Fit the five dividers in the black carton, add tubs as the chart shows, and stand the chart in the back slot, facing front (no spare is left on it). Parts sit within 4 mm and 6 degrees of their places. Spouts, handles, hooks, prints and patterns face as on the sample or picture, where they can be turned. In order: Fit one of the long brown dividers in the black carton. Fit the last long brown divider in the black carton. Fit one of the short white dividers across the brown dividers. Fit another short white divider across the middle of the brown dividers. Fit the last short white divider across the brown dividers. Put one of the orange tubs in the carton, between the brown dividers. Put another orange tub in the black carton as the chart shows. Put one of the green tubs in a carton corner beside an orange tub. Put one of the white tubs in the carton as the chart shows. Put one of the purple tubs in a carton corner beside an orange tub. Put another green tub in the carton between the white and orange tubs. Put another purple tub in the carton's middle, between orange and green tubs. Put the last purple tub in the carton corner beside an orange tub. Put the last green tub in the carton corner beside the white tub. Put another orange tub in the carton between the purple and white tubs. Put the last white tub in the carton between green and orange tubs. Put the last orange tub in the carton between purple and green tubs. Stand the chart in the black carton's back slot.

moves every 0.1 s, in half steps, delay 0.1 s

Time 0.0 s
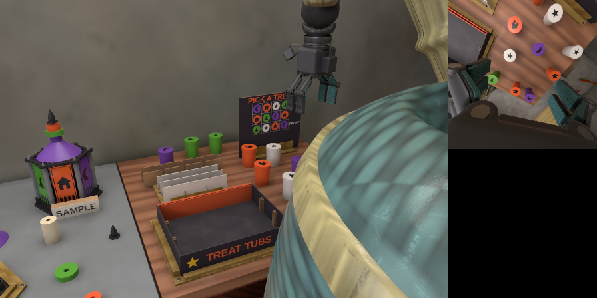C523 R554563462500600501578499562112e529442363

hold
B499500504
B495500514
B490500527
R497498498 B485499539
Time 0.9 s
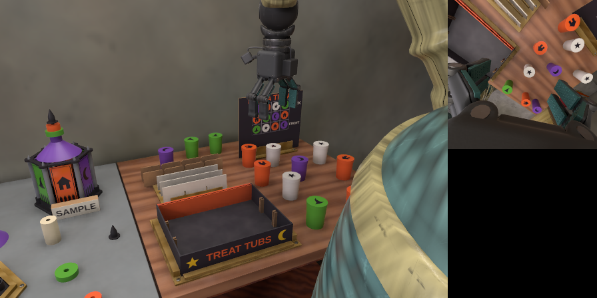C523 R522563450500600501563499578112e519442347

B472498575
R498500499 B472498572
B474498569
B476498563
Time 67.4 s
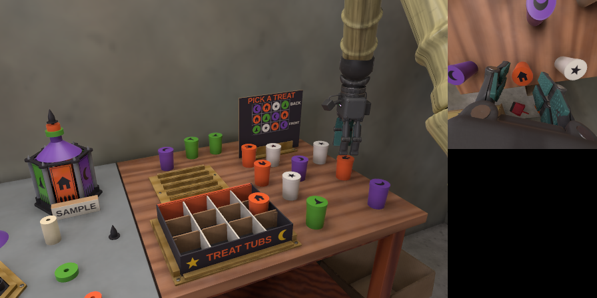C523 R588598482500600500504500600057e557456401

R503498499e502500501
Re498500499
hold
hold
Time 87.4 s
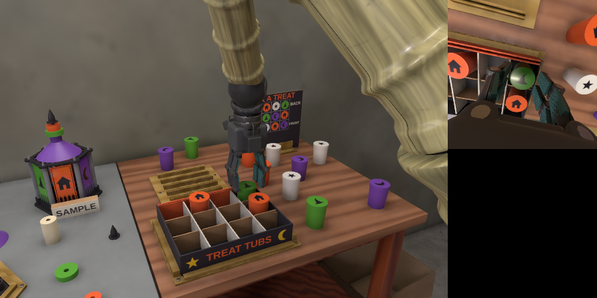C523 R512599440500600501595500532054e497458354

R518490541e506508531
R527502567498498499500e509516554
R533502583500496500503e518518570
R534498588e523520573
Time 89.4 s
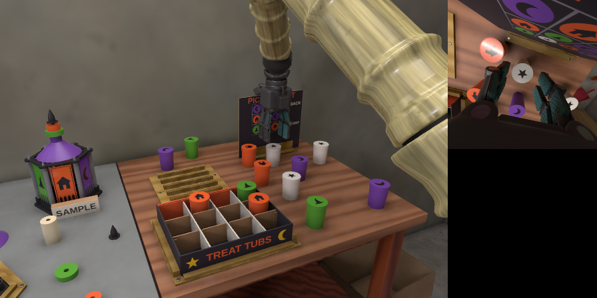C523 R538598505501600500591499541057e516478404

R500504500
R500518500500502500500
R501532498
R500536500
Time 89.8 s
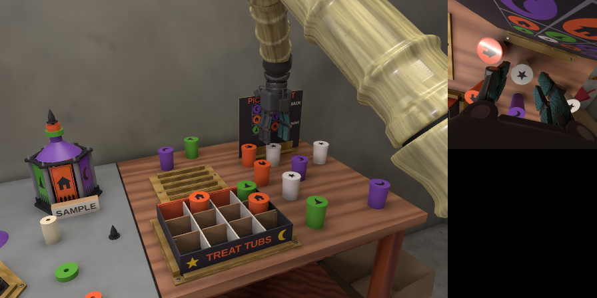C523 R538602506501600500591499540057e516479406

R498528499
R499516497
R499508497
R499502497
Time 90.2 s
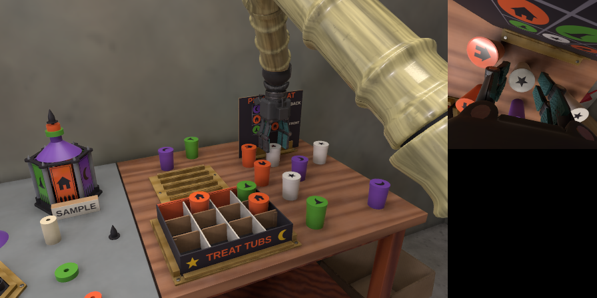C523 R538607506501600500591499540057e516481408

hold
R501498498500500500484
hold
hold
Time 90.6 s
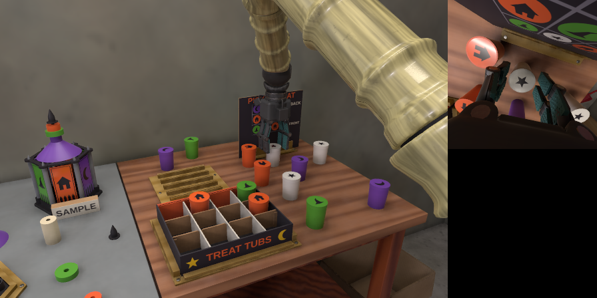C523 R538607506501600500591499540046e517481408

hold
hold
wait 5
R499476497e494492491
R499452497e495480482
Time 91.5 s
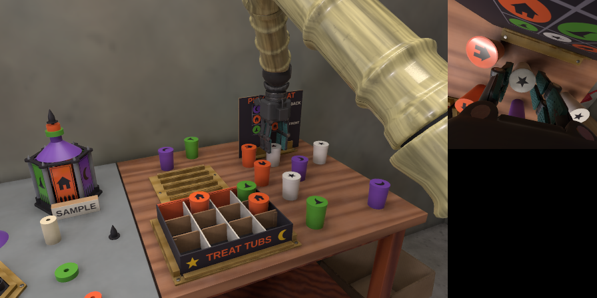C523 R538606506501600500591499540046e516481407

R499426497500496500500e501468474
R498412489500494500500e504460466
R484420460500492500500e494452448
R471442429500490500500e483450433
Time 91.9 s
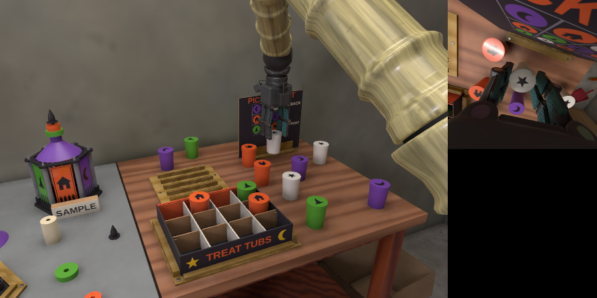C523 R538591504500600500590500543046e516471398

R464468408500490500500e475454427
R460488398498492499500
R460498395498494499500
R461502401498492499500
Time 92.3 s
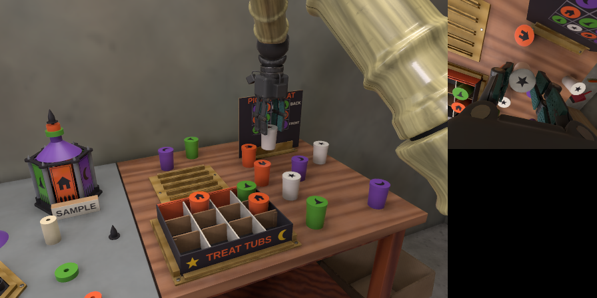C523 R529585484500600501587499549046e510461381

R463504402497492501500e477470427
R460500398497492501500e476472421
R458498394498492499500e480474419
R460498395498492499500e481476417
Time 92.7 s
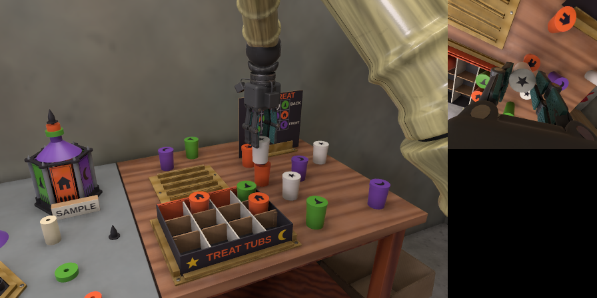C523 R521585462500600501584499554046e506455363

R462500399500492500500e486476418
R461500401500492500500e489478417
R459498397497492501500e490482416
R459498397497492501500e491486414
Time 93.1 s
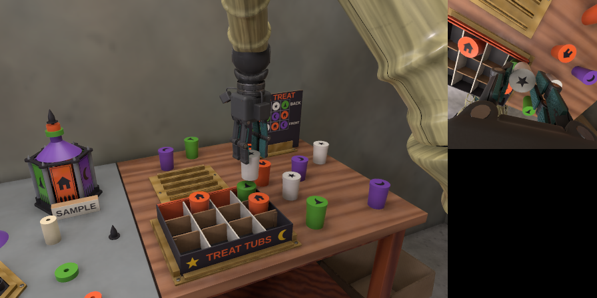C523 R512585439501600501580499559046e503450344

R460498398498492499500e493488411
R462498399498492499500e496490410
R459498400499494502500e499492410
R461500401499494502500e499496412
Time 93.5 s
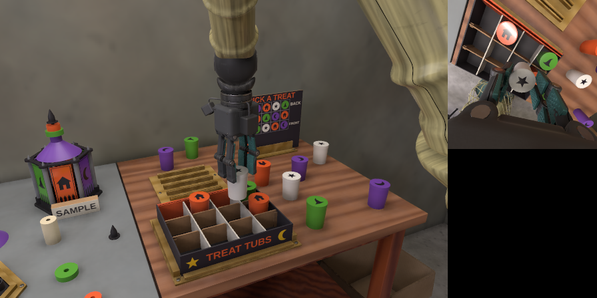C523 R503585417501600501577499564046e502448323

R466508412497492501500e510492432
R472516428497492501500e529484469
R483524457e523486501
R491526484499498502500e506494519
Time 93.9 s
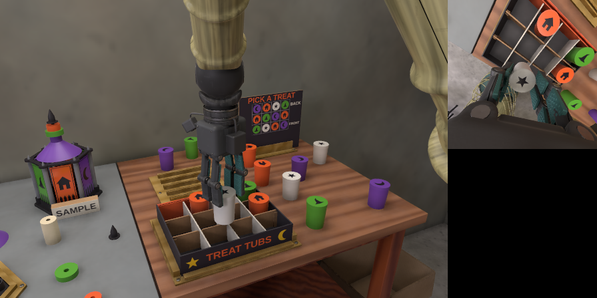C523 R496588399501600501573499568046e505446313

R495518497
R498506499
hold
hold
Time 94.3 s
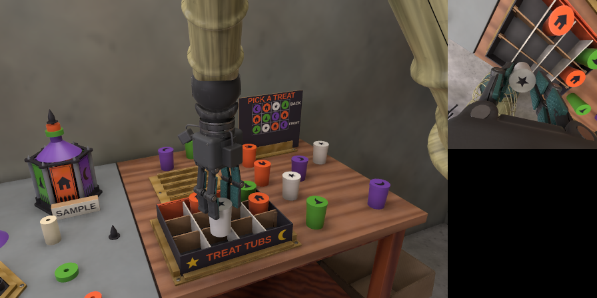C523 R496591398501600500573500569046e505446316

hold
hold
R500500500
R499500502
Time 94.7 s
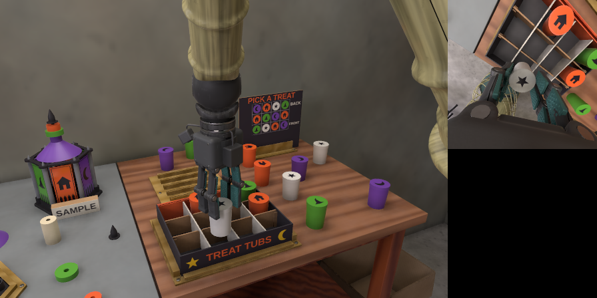C523 R496591398500600500573500568046e505446316

hold
hold
hold
R498518499500498500500
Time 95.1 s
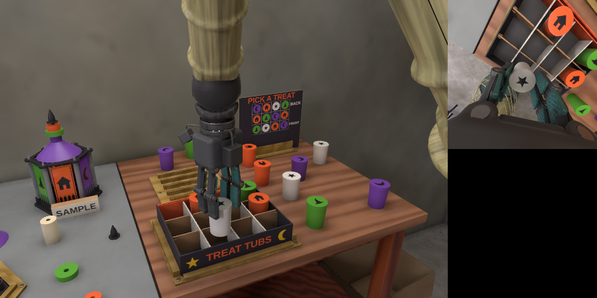C523 R496591398500600500573500568046e504446316

R497538501
R497546501
R498544499
R501534498
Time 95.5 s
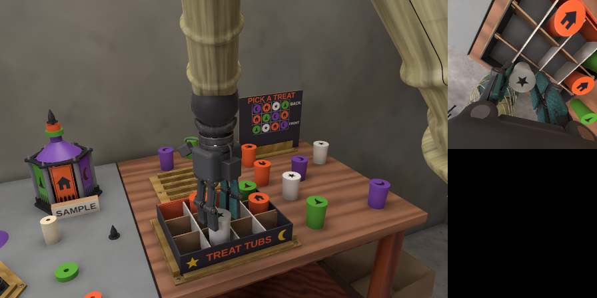C523 R495600398501600500572500569046e502448325

R501526498
R501518498
R500512500e493506510
R500506500
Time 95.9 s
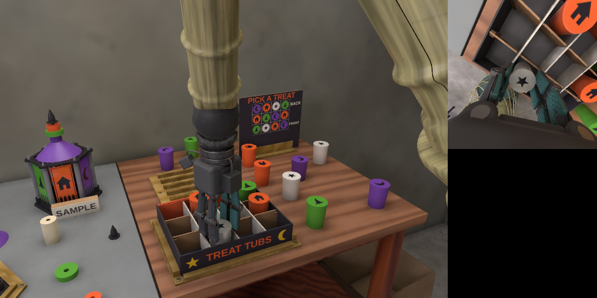C523 R495605398500600500572500569046e501449329

hold
hold
R500500500
hold
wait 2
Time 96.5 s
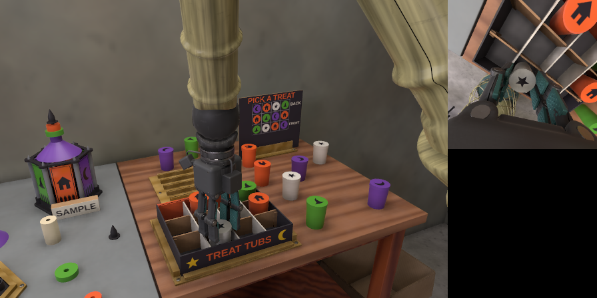C523 R495605398500600500572500569046e501449329

R500500500500500500510
R500500500500500500508
hold
R500500500
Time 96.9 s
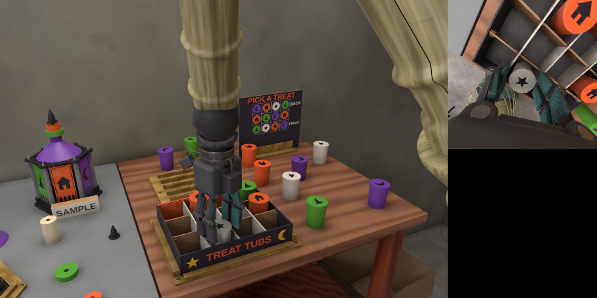C523 R495605398500600500572500569054e501449329

R500490500
R500466500
R508456503500498500500
R526472508500494500500
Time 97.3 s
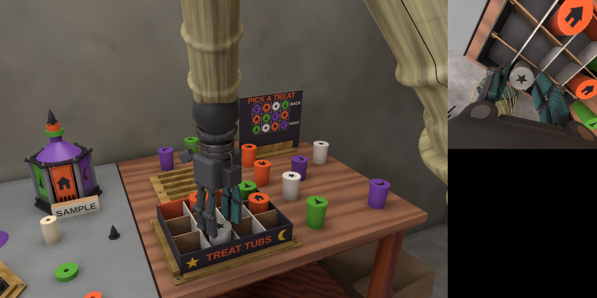C523 R496599398500600500572500570054e503447325

R549494521500492500500
R573502535500490500500e538482555
R590500539500488500503e548480564
R597498539500486500500e558478568
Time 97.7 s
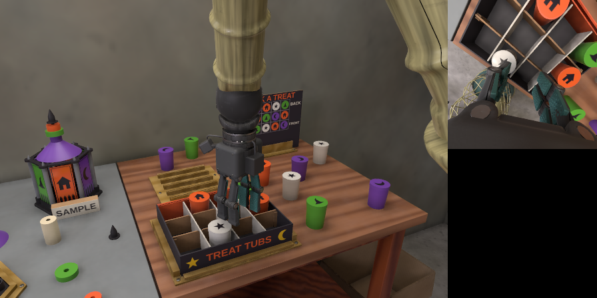C523 R511598405500600500566500575054e512442336

R596498541501484498500
R597498542501484498500
R597498542501486498500
R597498542501486498500
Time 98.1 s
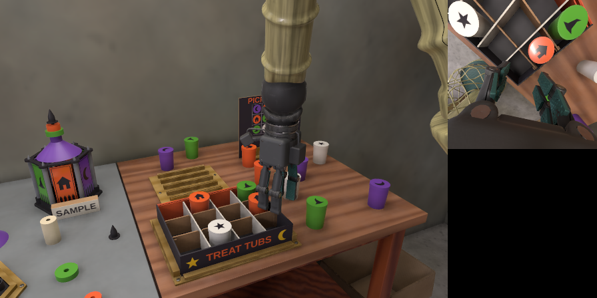C523 R532598414500600500557500582057e528438351

R596498544501484498500e562492554
R596498544501484498500e562496552
R597498542501486498500e562498547
R597498542501486498500e565500544
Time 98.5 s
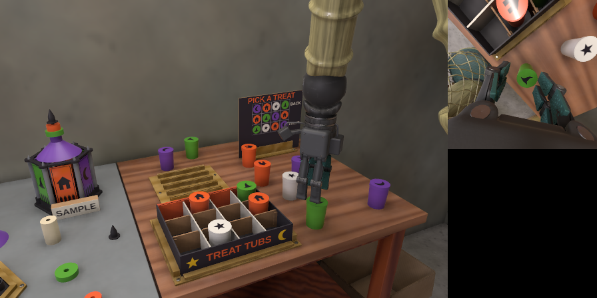C523 R554598424500600500547501588057e544437363

R596498544501486498500e554504542
R596500544501486498500e526510540
R596498544501484498500e505516539
R594498542502484497500e495520543
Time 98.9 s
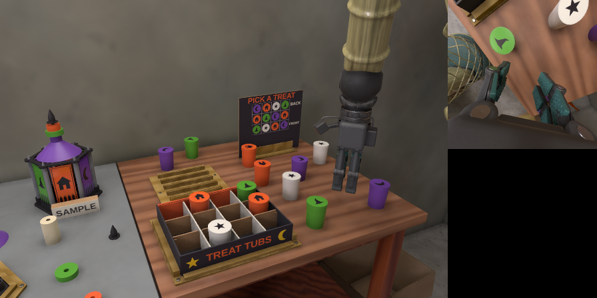C523 R575598433499600499537501593057e553439373

R593498541504486498500e492522543
R583498537501488498500e492524543
R568498532501490498500e490524537
R548498523501492498500e483522529
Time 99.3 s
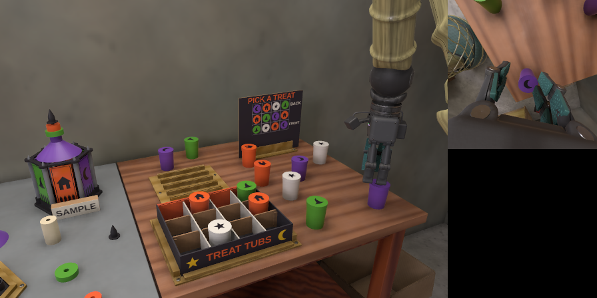C523 R593598441500600500528500596057e552444382

R528498512e482516519
R512498503501498498500e489508509
Re493502503
hold
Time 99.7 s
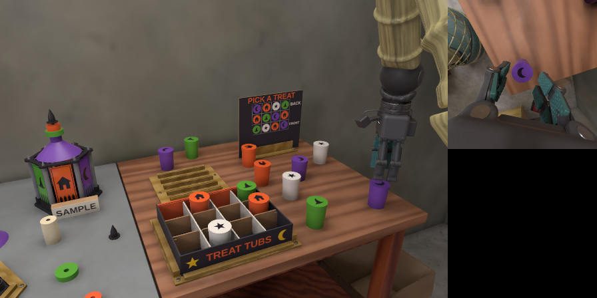C523 R597598443500600500526499597057e550446385

hold
hold
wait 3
R498518499e493512514
R498536499e489524531
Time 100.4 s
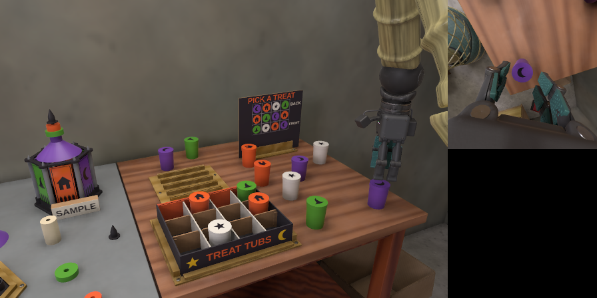C523 R597599443501600501525499597057e549447386

R498538499e498522532
R500530500e509514523
R501516498e511508512
R499508497e507504507
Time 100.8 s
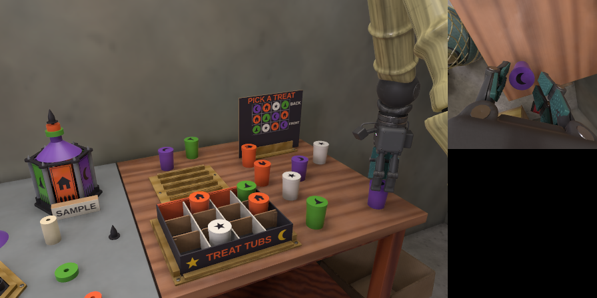C523 R597606443501600501526499597057e550450391

Re505500503
hold
hold
R501498498500500500484
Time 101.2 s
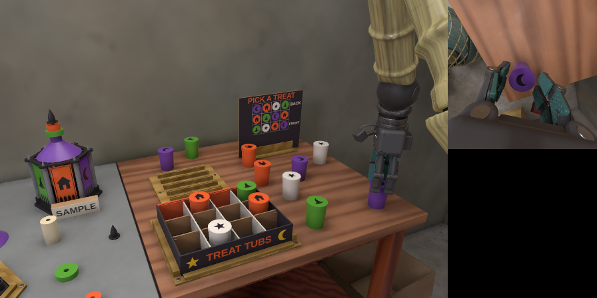C523 R597607443501600501526499597057e550450391

hold
hold
hold
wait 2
R500480500500502500500
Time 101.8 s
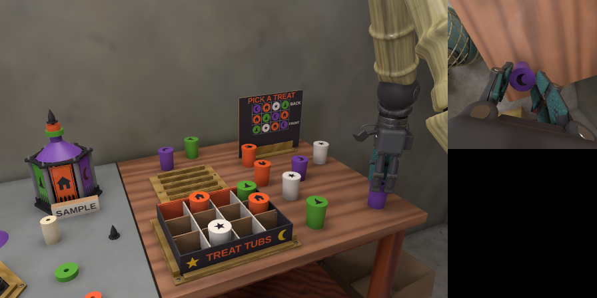C523 R597607443501600500526499597046e550450391

R498458499500506500500e470488473
R497438498502516501500e451488462
R495426497502526501500
R484432492500532500500
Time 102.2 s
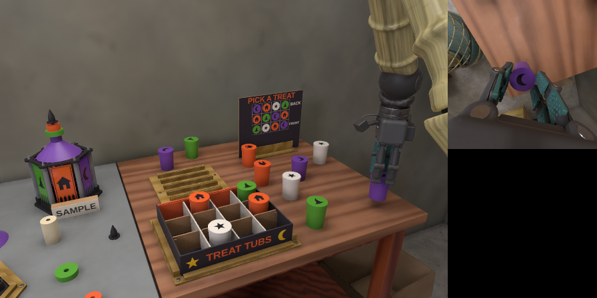C523 R597597443500600501534499594046e541447383

R469448486497534501500
R448470477497536501500e414512459
R432488468500536500500e409518455
R423498464500536500500e412520452
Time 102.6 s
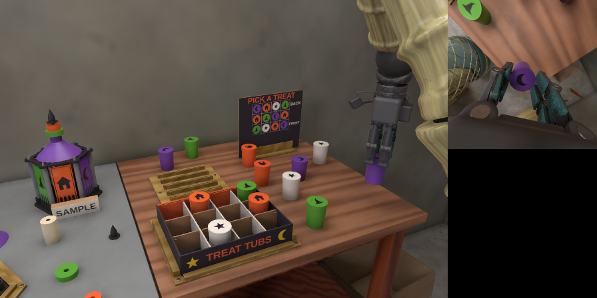C523 R588587439500600501558499581046e522449373

R421498463499536502500e417522448
R422498466499536502500e417524444
R420500465499534502500e420528441
R420500465499534502500e420530436
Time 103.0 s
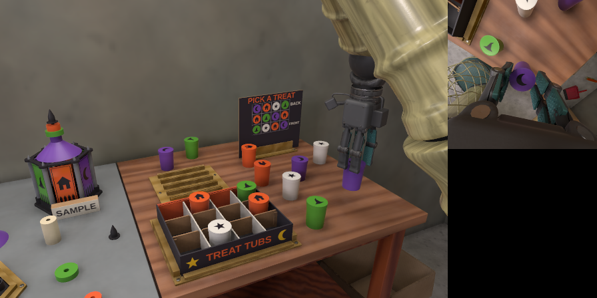C523 R571587432500600501578499562046e503455360

R421500463500536500500e423532431
R421498463500536500500e429534427
R421498463501536503500e432538425
R420500465501536503500e439540422
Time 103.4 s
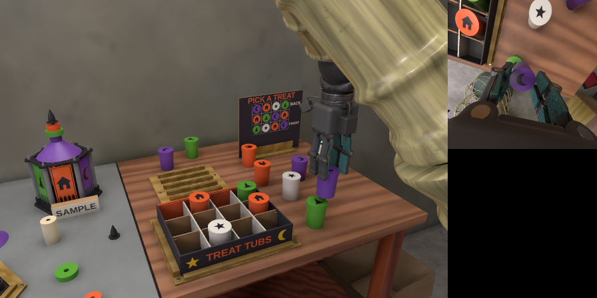C523 R553587423501600501592499539046e486464344

R422500466499534502500e443542420
R421498463499534502500e449542419
R423498464499536502500e454542418
R428502468499534502500e461542425
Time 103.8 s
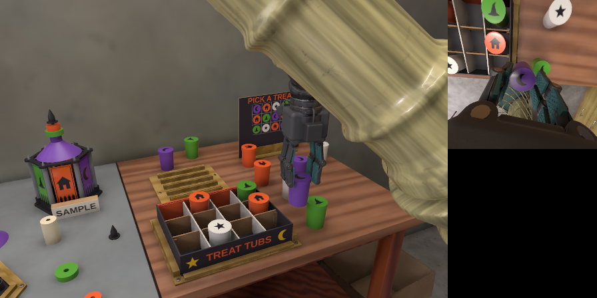C523 R535587416500600501599500512046e474474325

R439508473499532502500
R461516483500524500500
R483520493500516500500
R496512499
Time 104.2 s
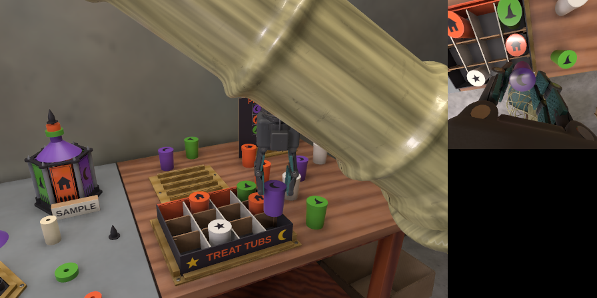C523 R524590410501600501600499491046e468481316

hold
hold
hold
R501520498499498502500
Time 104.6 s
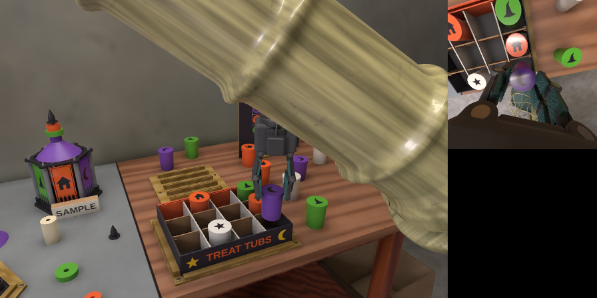C523 R524591410500600501599500489046e469481316

R502538497499496502500e491512523
R501546498e487520523
R501542498e489520524
R501536498
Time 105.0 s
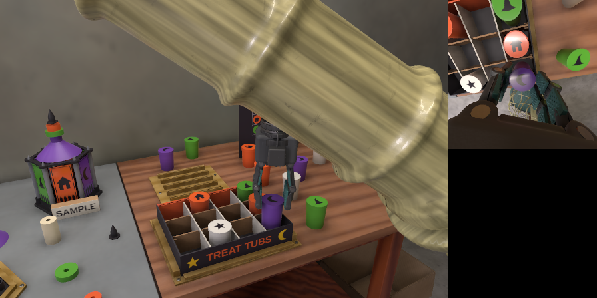C523 R524599410500600500600500491046e466484322

R501528498
R501518498
R501510498
R501508498
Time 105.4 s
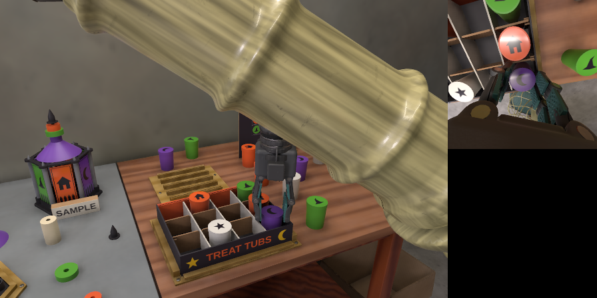C523 R524604410499600500600501491046e466485324

hold
hold
R500500500500500500500
hold
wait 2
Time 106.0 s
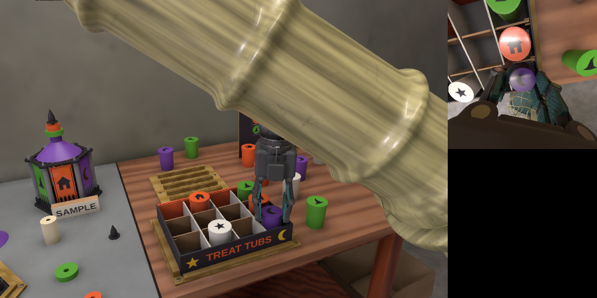C523 R524604410499600500600501491046e466485324

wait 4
R500500500500500500510
R500500500500500500507
hold
hold
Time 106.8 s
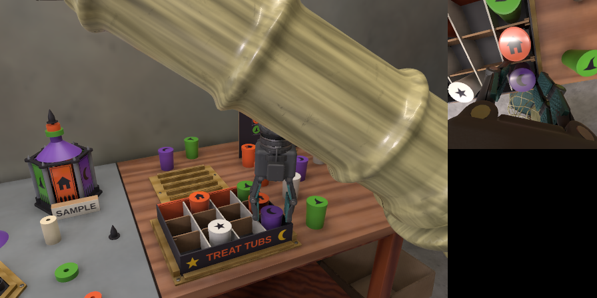C523 R524604410499600500600501491053e466485324

hold
R501484498
R501460498
R514460505500496500500e512480493
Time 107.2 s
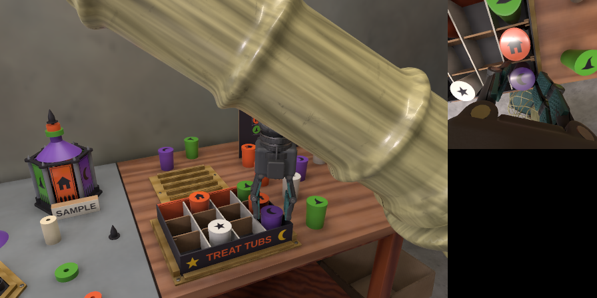C523 R524600410499600500600501491053e467483322

R536480515498492499500e513486531
R561498532498486499500e520480570
R583502542500480500504e533470597
R590498542500478500500e541468603
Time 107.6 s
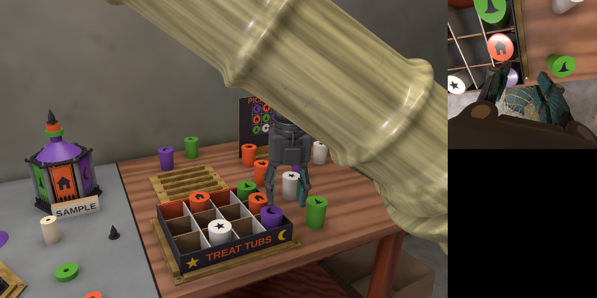C523 R536598416499600500600501502057e472478336

R582498539501478498500e544472592
R564500531501482498500e537482571
R545498523501488498500e525488548
R525498510e512496525
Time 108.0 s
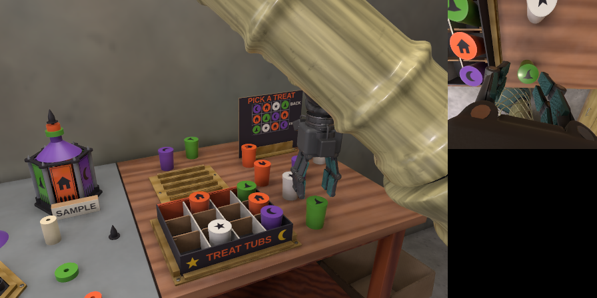C523 R551598423500600499599500515057e481473353

Re503500507
R501500498
R500500500
hold
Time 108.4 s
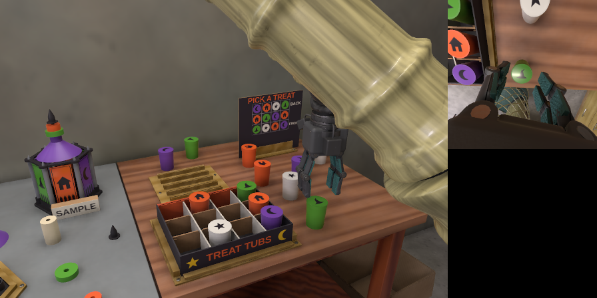C523 R552598424500600500599500515057e481473354

hold
R499518497
R499536494500498500500e498512521
R498538496e499514523
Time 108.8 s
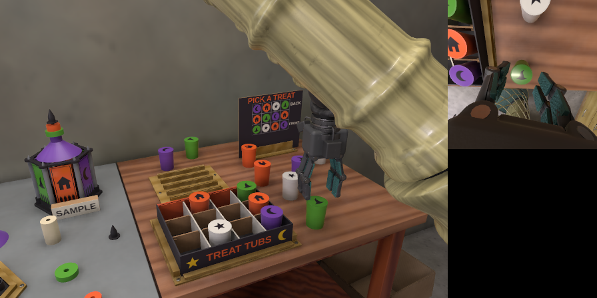C523 R552602423500600500599500516057e481474356

R498528499e499510519
R499518497
R501510498
R500504500
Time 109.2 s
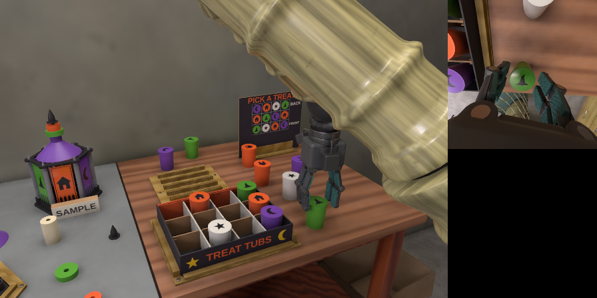C523 R552607423500600500599500516057e481476359

hold
hold
R500498500502500501484
hold
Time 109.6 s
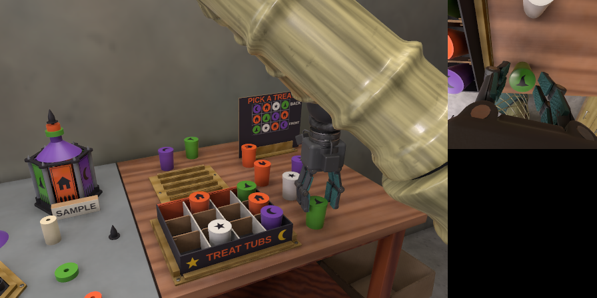C523 R552607423500600500599500516054e481475359

R500498500500500500500
hold
hold
R501500498
